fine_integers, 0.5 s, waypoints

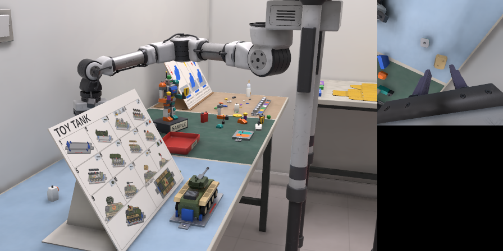R 798 153 67, 3 -1 -100, 69 72 2, 45. Base. Camera 5 1373 520, 33 -90 -28, -94 -34 1
79807,15259,6724,11636,28811,100,4530,0,0,0

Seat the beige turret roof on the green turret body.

79589,15385,6703,24272,18686,1027,4529,-4,-1,0
